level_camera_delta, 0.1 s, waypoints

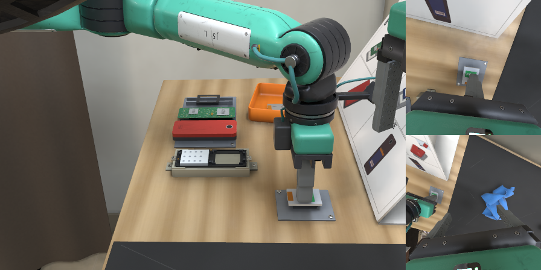R 198 238 369, 0 100 0, 47 0 -88, 110. L 125 426 549, 0 100 -5, -6 -5 -100, 0. Camera 452, -2 51 86, 100 5 0

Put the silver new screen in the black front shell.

R500500500500500500500 L500498499500500500500
